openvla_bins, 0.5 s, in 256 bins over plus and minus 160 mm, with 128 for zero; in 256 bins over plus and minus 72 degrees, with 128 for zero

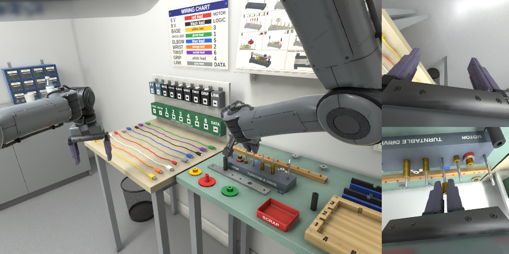R 216 74 837, 43 52 74, -80 -17 58, 12. L -331 106 813, 5 94 35, -98 11 -15, 94. Base. Camera 1261, -5 -94 -35

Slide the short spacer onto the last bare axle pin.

128 132 129 128 128 128 0 128 128 128 128 128 128 255 128 128 128
